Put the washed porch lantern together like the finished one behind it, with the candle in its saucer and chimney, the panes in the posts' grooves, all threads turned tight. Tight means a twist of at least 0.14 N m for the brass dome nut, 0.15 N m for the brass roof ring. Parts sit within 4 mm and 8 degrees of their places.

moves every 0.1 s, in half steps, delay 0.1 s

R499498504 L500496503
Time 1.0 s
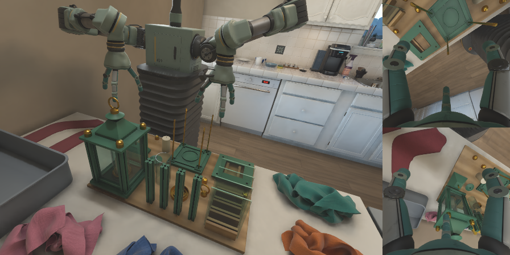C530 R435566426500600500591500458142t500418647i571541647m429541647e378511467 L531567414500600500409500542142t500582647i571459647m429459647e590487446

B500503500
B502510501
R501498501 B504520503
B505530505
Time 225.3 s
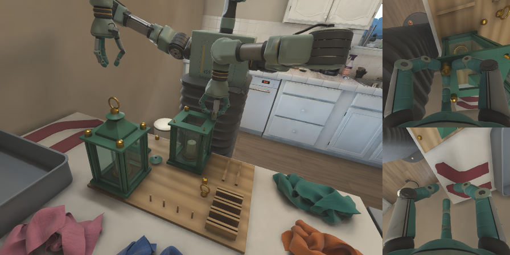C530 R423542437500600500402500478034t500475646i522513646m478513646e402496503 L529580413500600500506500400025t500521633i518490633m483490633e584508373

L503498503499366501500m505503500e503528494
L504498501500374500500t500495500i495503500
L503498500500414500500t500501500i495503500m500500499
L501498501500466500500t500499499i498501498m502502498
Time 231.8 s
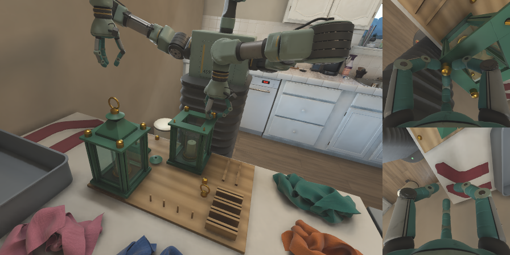C530 R423542437500600500402500478034t500475646i522513646m478513646e402496503 L529580413500600500455500411025t500521632i518490632m483490633e584504374

L501498501500366500500e500528494
L501498501500366500500
L503498503500366500500t500496500i497501500m504502499
L503498503500366500500t500495500i496502500m505503499
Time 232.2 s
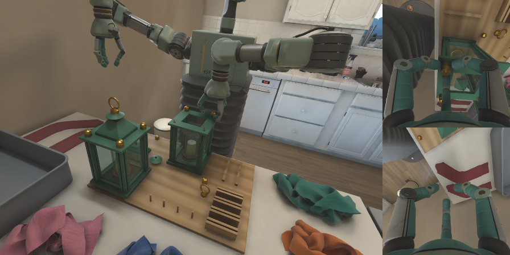C530 R423542437500600500402500478034t500475646i522513646m478513646e402496503 L529580413500600500536500407025t500521632i518490632m483490633e585509372

L503498503500374500500m504503500
L503498503500414500500t500499500i496502500m500500501
L504498501500466500500t500500499i499500499m501501499
L503498500499534499500t500498497i496502497m505503496
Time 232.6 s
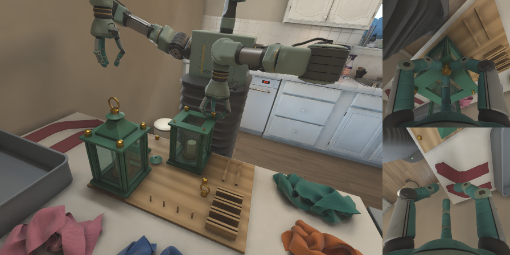C530 R423542437500600500402500478034t500475646i522513646m478513646e402496503 L529580413500600500586500450018t500517633i515492633m486491633e585516371

L503498500500588500500t500495497i494503496m508505494e500470506
L501498501500622500500
L503496503500632500500i494504496
L504496501499634501500i494505496m507504495
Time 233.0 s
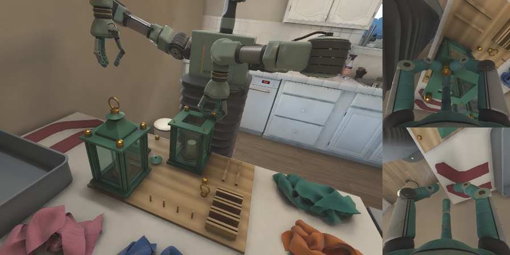C530 R423542437500600500402500478034t500475646i522513646m478513646e402496503 L529580413500600500549500413016t500516632i514491632m487492632e584512372

L504496501500634500500
L503496500500634500500
L503496500500634500500
L503496500501634501500e499468510
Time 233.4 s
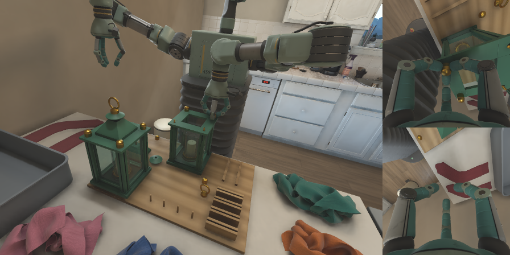C530 R423542437500600500402500478034t500475646i522513646m478513646e402496503 L529580413500600500458500409016t500516632i514491632m486492632e584505374

L503496500501634501500
L503496500500632500500
L501498501500632500500
L501496501500634500500
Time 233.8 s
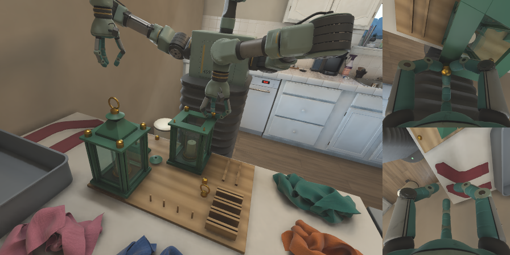C530 R423542437500600500402500478034t500475646i522513646m478513646e402496503 L529580413500600500408500460016t500516632i513492632m486493632e584501375

L501496501500634500500
L501496501501634501500
L501498501500634500500e498474509
L501498501500634500500
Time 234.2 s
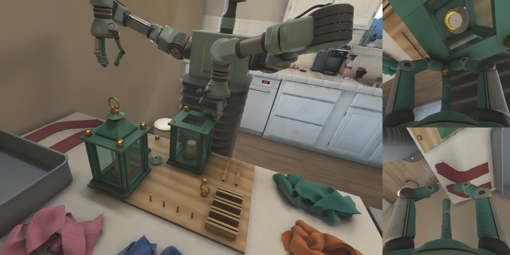C530 R423542437500600500402500478034t500475646i522513646m478513646e402496503 L529580413500600500409500541016t500516632i513492632m486492632e583497376

L501496501500634500500
L501496501500634500500
L501496501500634500500
L503498503500634500500
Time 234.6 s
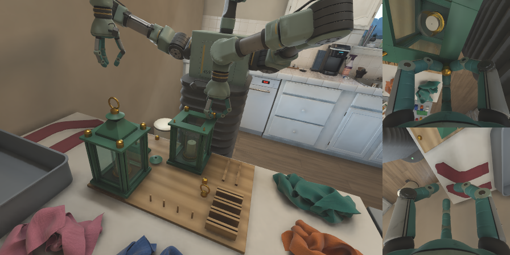C530 R423542437500600500402500478034t500475646i522513646m478513646e402496503 L529580413500600500470500595016t500516632i513492632m486493632e582492378

L503498503500634500500i495506496m508503495e496480510
L503498503500634500500
L503496503500634500500
L503496503501634499500
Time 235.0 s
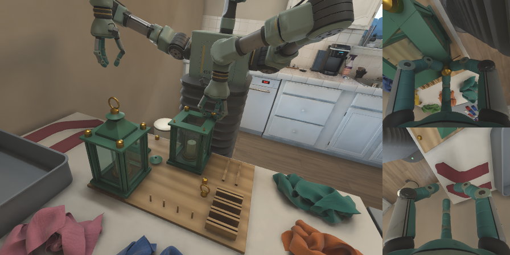C530 R423542437500600500402500478034t500475646i522513646m478513646e402497503 L529580413500600500559500580015t500516632i514492632m487492632e581488380

L503498503501634499500
L503498503500634500500
L504498501500626500500e495484509
L504496501500588500500
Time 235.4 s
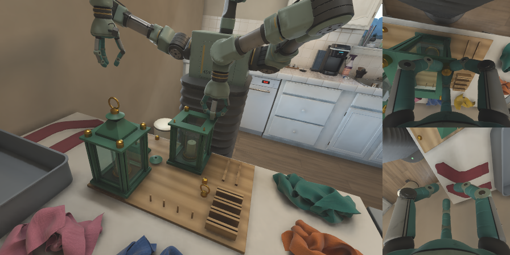C530 R423542437500600500402500478034t500475646i522513646m478513646e402497503 L529581413500600500598500520015t500516632i514492632m487492632e581487381

hold
hold
hold
hold
